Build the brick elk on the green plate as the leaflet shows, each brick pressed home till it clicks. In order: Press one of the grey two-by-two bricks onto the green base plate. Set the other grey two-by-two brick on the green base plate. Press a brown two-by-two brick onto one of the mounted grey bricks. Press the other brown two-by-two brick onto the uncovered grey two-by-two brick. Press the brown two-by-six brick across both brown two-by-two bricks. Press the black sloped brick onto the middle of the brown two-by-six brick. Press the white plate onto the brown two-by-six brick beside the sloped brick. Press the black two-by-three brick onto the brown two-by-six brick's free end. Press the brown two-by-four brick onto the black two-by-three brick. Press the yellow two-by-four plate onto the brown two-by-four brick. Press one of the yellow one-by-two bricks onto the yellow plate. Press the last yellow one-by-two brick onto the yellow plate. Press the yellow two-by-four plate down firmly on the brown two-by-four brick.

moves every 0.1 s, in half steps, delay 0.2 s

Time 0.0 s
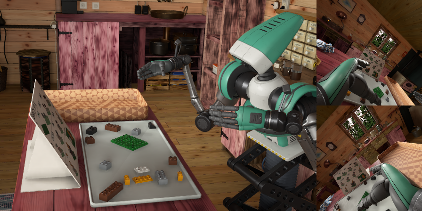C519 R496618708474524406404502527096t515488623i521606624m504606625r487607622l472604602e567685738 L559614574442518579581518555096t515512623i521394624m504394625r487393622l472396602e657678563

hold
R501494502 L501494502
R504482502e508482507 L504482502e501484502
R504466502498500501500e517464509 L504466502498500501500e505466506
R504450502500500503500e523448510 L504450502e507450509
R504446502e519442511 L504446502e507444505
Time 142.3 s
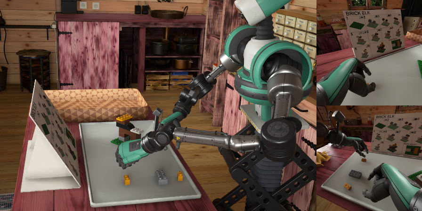C519 R519661593513579440402501481017t515524625i516570626m506543574r490540566l479539560e555639707 L480664564489581557599502517008t515471623i516438624m506457572r490460564l479461558e590614514

R521526453501514502500 L501514489
R513522472501508502500
R505514491500504500500
R502506499
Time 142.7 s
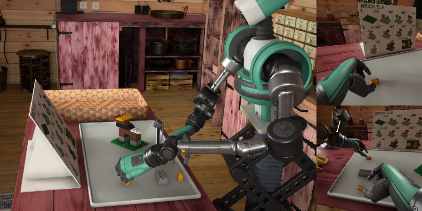C519 R524666580504580440400501494017t515524625i516570626m506543574r490540566l479539560e560644694 L480669558486579560597500523017t515476624i516431625m506457574r490460566l478461560e591614513

hold
hold
hold
R501510494501502502500
R500522490500504503500
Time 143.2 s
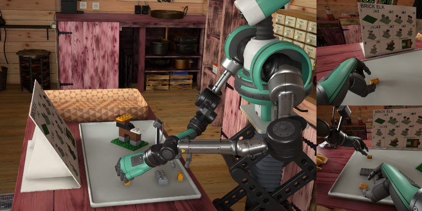C519 R524668579504579439400501495017t515524625i516570626m506543574r490540566l479539560e560645693 L480669558486579559597500523017t515476624i516431625m506457574r490460566l478461560e591614513

R500528484 L502500499
R501528482t500503500i499496500e502500486
R502524486t500506500i500493500
R501518492
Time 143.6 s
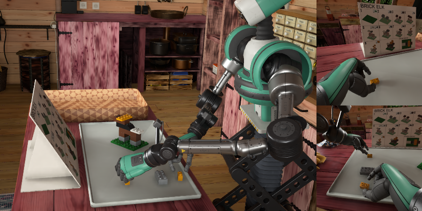C519 R524672577502579439400500497017t515524625i516570626m506543574r490540566l479539560e562646690 L480669558486579559597500523017t515476624i516431625m506457574r490460566l478461560e591614513

R502510496t500505500i501492500
R500504497t500504500i501493500
R500502500t500505500i501493500
Rt500501500i500496499
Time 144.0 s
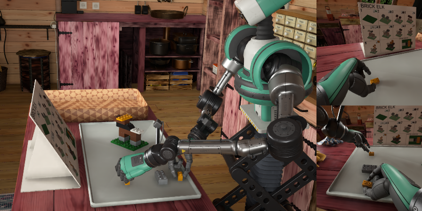C519 R524676575502579439400500497007t515531625i516561626m506544575r490540566l479539560e562646689 L480669558486579559597500523017t515476624i516431625m506457574r490460566l478461560e591614513

Rt500507498i501491497m500500499r500500499l500500499
Rt501514495i502485494m500500497r500500497l501500497
Rt501518494i503483493
Rt501518494m500500497r500500497l501501497
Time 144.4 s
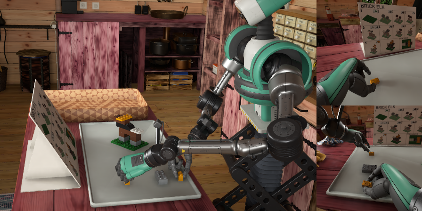C519 R524676575502579439400500497004t516531625i516558626m506544574r490540566l478539559e562646689 L480669558486579559597500523017t515476624i516431625m506457574r490460566l478461560e591614513

R500498500t501519494i502483493m500500497r500500497l501500497
R500494500t501518494m500500497r500500497l500500498
R498486501m500500497r500500497l500500498
R493474508500498500500
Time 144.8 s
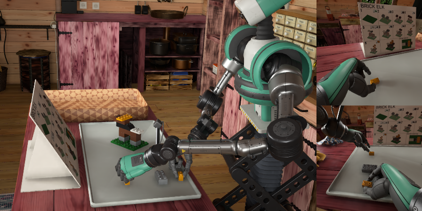C519 R524676575502579439400500497003t515532624i516557626m506544570r490540561l479539555e562646689 L480669558486579559597500523017t515476624i516431625m506457574r490460566l478461560e591614513

R486464518500494500500t502518494m500500497r500501497l500501498
R471454538500486500500
R459452558500480500500m500500497l500501498e456466567
R448452574499476498500m500500497r499501498
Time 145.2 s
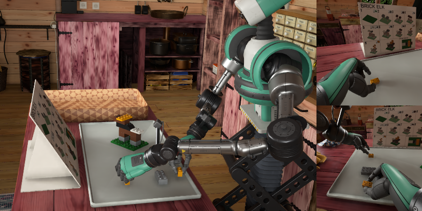C519 R522670578503579439400500494003t515532624i516557625m506544567r490540558l479540553e559644694 L480669558486579559597500523017t515476624i516431625m506457574r490460566l478461560e591614513

R443454580499474498500
R440458583500472500500
R440460585500472500500m500501499r500502499l500501499
R440464585499472498500
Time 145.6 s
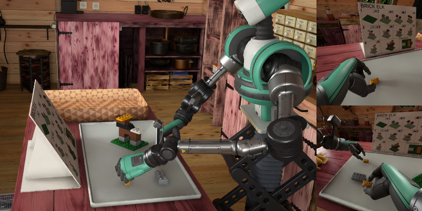C519 R512660593514579441403500477003t515532624i516557626m506544564r490541556l478541551e550633712 L480669558486579559597500523017t515476624i516431625m506457574r490460566l478461560e591614513

R440466585499472498500
R438468587499474498500
R438470587502474499500
R438472587502474499500
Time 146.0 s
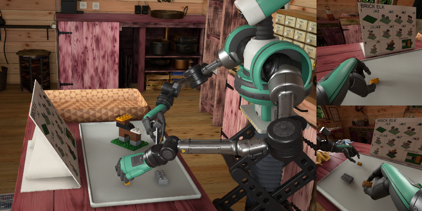C519 R500653611525579444409499458004t515532624i516557626m506545563r490543556l478542551e546619726 L480669558486579559597500523017t515476624i516431625m506457574r490460566l478461560e591614513

R440472588499472498500
R441476587499472498500
R441478587499472498500
R441480584499472498500
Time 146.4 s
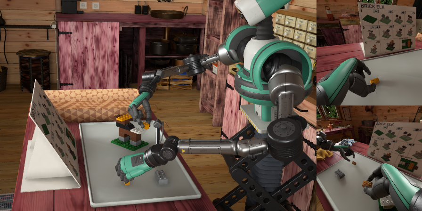C519 R488647629536579450419500442004t515532624i516557626m506545563r490543556l478542550e546612732 L480669558486579559597500523017t515476624i516431625m506457574r490460566l478461560e591614513

R445482582500472500500
R452488571500476500500
R460494559500480500500
R472504542502486499500
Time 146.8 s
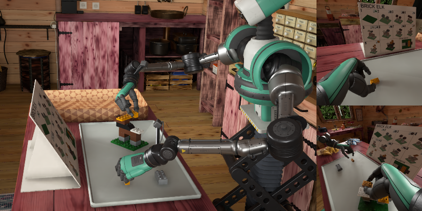C519 R477643647545578457431499427004t515532624i516557626m506545563r490543556l478542550e542610728 L480669558486579559597500523017t515476624i516431625m506457574r490460566l478461560e591614513

R481510528503492500500
R491508512
hold
hold
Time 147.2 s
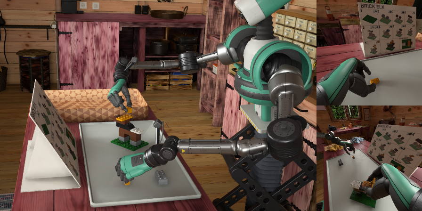C519 R471644655549578461438500422004t515532624i516557626m506545563r490543556l478542550e539609724 L480669558486579559597500523017t515476624i516431625m506457574r490460566l478461560e591614513

R507504502500502500500 L501508507500498500500
R511510504501506502500 L498518514
R511512504 L498528520500498500500e492514509
R504512502 L496528518t500497500i500501500
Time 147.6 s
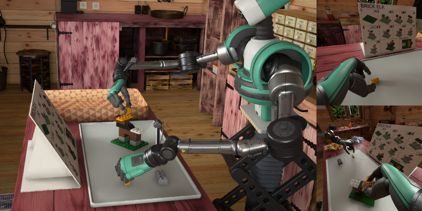C519 R472644655548579461437500422004t515532624i516557626m506545563r490543556l478542550e540609726 L480670559486579559597500523017t515476624i516431625m506457574r490460566l478461560e591615514

R500510500 L497524512t500495500i500503500
R500508500 L498518507
R502504499 L500512503t500496500i500503500
R500504500 Lt500496500i500503500
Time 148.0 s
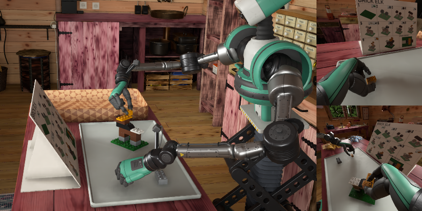C519 R472647656547579461436500423004t515532624i516557626m506545563r490543556l478542550e541610727 L480675562485579559597500524013t515472624i516432625m506457574r490460566l478461560e589618516

L500502500i500503500
R500504500 Lt500497500i500503500
Lt500496500i500504500
hold
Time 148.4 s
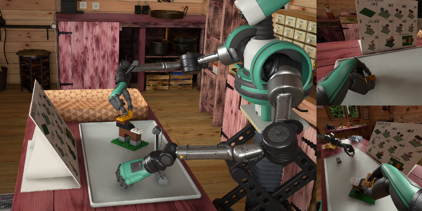C519 R472647656547579461436500423004t515532624i516557625m506545563r490543556l478542550e541610726 L480676562485579559597500524007t515468624i516436625m506457574r490460566l478461560e589618516

Lt500496500i500504500
Lt500497499i500503499
Lt500491497i501509497m500500498r500500498l501500498
R502506499 Lt501485494i502515494m500500497r500500497
R502508499 Lt501484494i502515494l501500497
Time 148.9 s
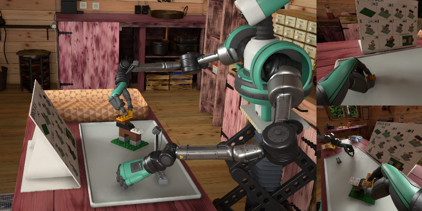C519 R472647656547579461436500423004t515532624i516557625m506545563r490543556l478542550e541610726 L480676562485579559597500524003t515466624i516438625m506457574r490460566l478461560e589618516

R500510500 Li503516495m500500497r500500497
R500512500 Lm500500497r500500497l501500497
R502514499 Li502515495m500500497r500500497
Lt502485495m500500497r500500497l500500498
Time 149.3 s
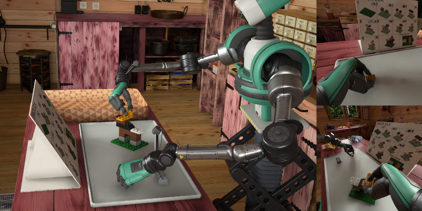C519 R472647656547579460436500423004t516532624i516556625m506545563r490543556l478542550e541610726 L480676562485579559597500524001t515464624i516439625m506456570r490460562l479461556e589618516

R503514500t502519494i503485495 Lm500500497r500500497l500500498
hold
Lm500500497r499499498l500499498
hold
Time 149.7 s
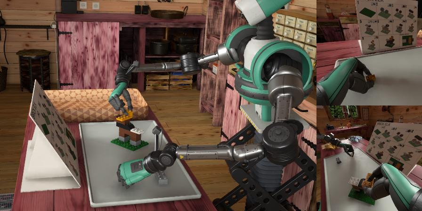C519 R472647656546579460436499423004t516532624i517556625m506545563r490543556l478542550e541611726 L480676562485579559597500524001t515465624i516439625m506456567r491460559l479461553e589618516

Rt501524491i502482492l500500501 L500500500
Rt503534485i504472485r500500501 Lm500499498r500499499l500499499
R503514498t503535484i505470484
Rt504535483
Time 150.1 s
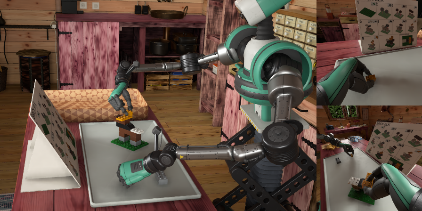C519 R472647656546579460436499423004t516532624i517556625m506545563r490543556l478542551e541611726 L480676562485579559597500524002t515464624i515439625m506456564r490459557l479459552e589618516

R504516499t504535484r500500499 Lt503484495r500498499l500499499
hold
hold
R502510499t503527490i504477490e500496503 Lt502488496i502512496
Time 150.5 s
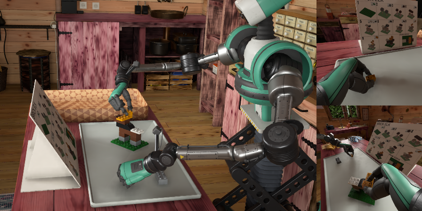C519 R472647656546579460436499423003t516532624i516556625m506545563r490543556l478542551e541611726 L480676562485579559597500524002t515464624i515439625m506455563r490457556l478458551e589618516

R502504499t501510497i501492497 Lt500496499i500504499
R502502499t500499500i500501500 Lt500501500i500499500r500501500
R502500499t500499500i500501500 Lt500501500i500499500
R503500500500500500500t501499500i500502500 Lt500502500i500498500
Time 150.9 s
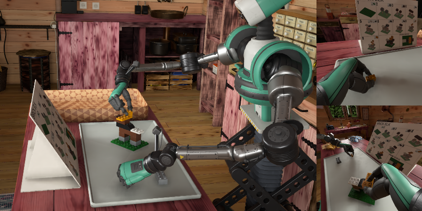C519 R472647656547579460436500423005t515530625i516556625m506545563r490543556l478542551e540610727 L480676562485579559597500524004t515466624i515438625m506455563r490457556l478458550e589618516

R503498500t501499499i500503500 Lt500502500i500498500
R500494500t500496499i499508500m500500502r500499502l500499501 L500498500t500502500i500498500
R500492500t500497500i499509500m500501504r500499504 L500496500t500503500m500500502r500501502l500501502
Rt500499500i499506500m500499506l501499503 Lm500503504r500501503l500501503
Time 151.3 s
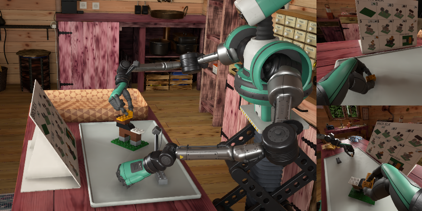C519 R472647656547579460436500423010t516528624i516560625m506545563r490543556l478542552e541610727 L480676562485579559597500524007t515468624i515436625m506455563r490458556l478458550e589618516

Rt499502500i499502500m500499504r500499506l501498506 Lt500502500m500501507r500501507l501502506
R500498500t499504500i499498500m500498507r500498507l501498507 Lt500497500i500503500m500500510r500501509l501502507
Rt500505500i500496500 Lt500495500i500505500
Rt500505500i500496500 Lt500495500i500505500
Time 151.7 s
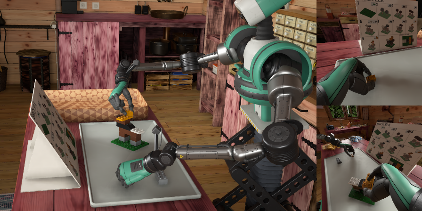C519 R472646656547579460436500423012t515528624i515565625m506544570r490541563l478539558e541610727 L480676562485579559597500524008t515470624i515435626m506457570r490459563l479460557e589618516

Rt500502500i500495500 Lt500495500i500505500l500500501
Rt500498500i500495500 Lt501496499i501505499
Ri500495500 Lt501488496i502512496m500500497r500500497l500500498
Rt501503499i501497499 Lt502481492i504520492l501500497
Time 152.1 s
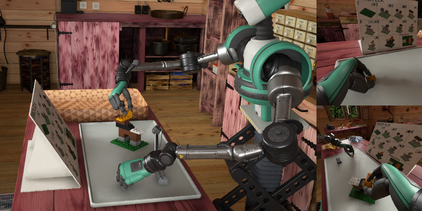C519 R472646656547579460436500423006t515531624i515560626m506543574r490540566l479539560e541610727 L479676562485579559597500524004t515466625i515439626m506456574r490460566l479461559e589618516

Rt501513497i502490496m500500498r500501498l500501498 Lt502479492i503520492m500500497r500500497
Rt502520494i503484493m500500497r500500497l501500497 Lt502478492i503521491m500500497r500500497l501499497
Rt502521493i503481492m500500497r500500497l501501497 Lt502479492m500500497r500500497
Rm500500497r500500497l501501497 Lm500500497r500500497l500500498
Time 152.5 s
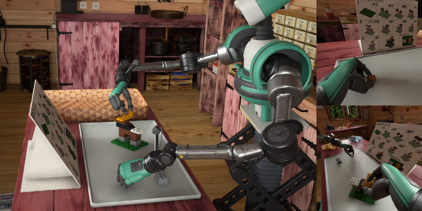C519 R472646656547579460436500423003t515532624i516557625m506543572r490540564l479539558e541610727 L480676562485579559597500524002t515465624i516441625m506456571r490460563l479461556e589618516

Rm500500497r500500497 Lm500500497r500500497l500500498
Rm500500497r500500497l500500498
Rm500500497r500500497l500500498 Lt503479492m500500497r500499497l500499498
R500500500
R500504500m500500497r500501497l500501498 Lm500500497
R500506500 Lr499499499l500499499
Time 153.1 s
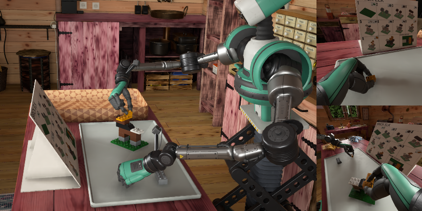C519 R472646656547579460436500423003t515532624i516557625m507544567r490540559l479540554e541610727 L480676562485579559597500524002t515465624i516441625m506456565r491459557l479459552e589618516

R500508500m500500497l500501498
R500510500m500501498r499501499 Lm500499499r499499499
R500512500
hold
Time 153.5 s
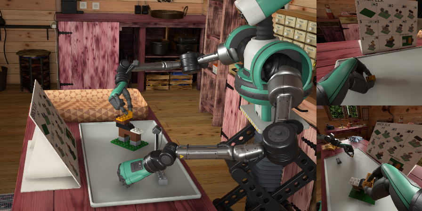C519 R472647656547579460436499423003t516533624i516557625m507544564r490541557l478541551e541610727 L480676562485579559597500524002t515465624i516441625m507456563r490458557l478458551e589618516

Rm500501499r500502499
hold
hold
R503508500t500518494i503483493 L498494501t503480493i504520492r500499499
R503506500t500513496i502487495 L500486503t503481493i503519493
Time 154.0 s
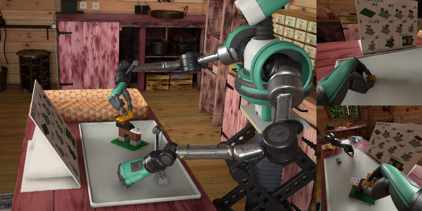C519 R472647655547579460436499423004t516533624i516557625m507546563r490543556l478541551e540610726 L480676562485579559597500524002t515465624i516441625m507455563r490458556l478458551e589618516

R501502502t500504499i501496499 L497476512500498500500i502518493
R501500502t500499500i500501500 L497468528500494500500t503482494
Rt500499500 L492462552500488500500
R503498500t500498500i499501500 L490458571499482498500i503518493
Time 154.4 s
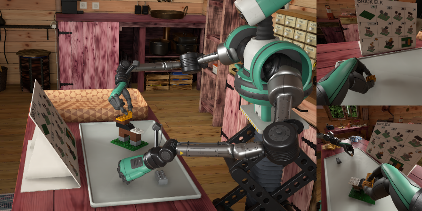C519 R472647656547579460436499423005t516532624i516559625m507546563r490543556l478541551e541610727 L479673564485579559597500525002t515465624i516440626m507455563r490457556l478458551e589617516

R500492500t500498500i499502500 L488456585499478498500
R500486500t501496500i500503500 L486456592498476501500
R500478500t501498500 L484456596498474501500
R500470503t500499500i500503500m500498504r500498504l500500503 L485458598498474501500
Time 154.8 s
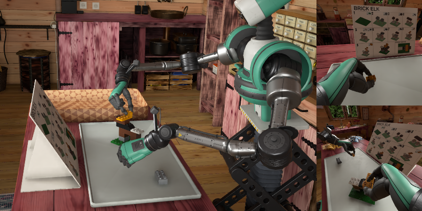C519 R472645656547579460436500423009t516529624i515561625m507546563r490543556l478541551e541609727 L477663582477580555592500539002t515465624i516440625m507455563r490457556l478458551e586627524

R499464511t499494500i499509500m500497505r500499503l500499503 L487460600500474500500
R499462524t499489500i500514500m500499505r500498506l501498506 L486462602500474500500e442538588
R495466542t499487500i500514500m500500503r500499504 L486464602500476500500e439528594
R493470556500500497500m500500506r500500504l500500503 L486466602497476500500e438518599
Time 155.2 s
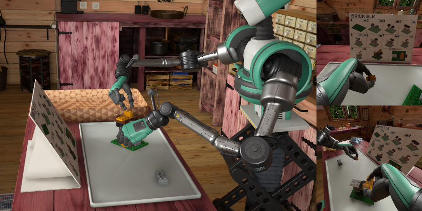C519 R472639658547579461436500423019t516523624i515571625m507543567r490542560l478540555e541607729 L473655602467580550583500556002t515465624i516440625m507455563r490457556l478458551e576638541

R496480559m499500506r500500502l500500502 L486470602499476498500e440510605
R497484551r500500502l500500502 L485470604499474498500e437498605
R497492538 L486474605500476500500e433478593
R497494525r500500502 L485476601498476501500e438470589
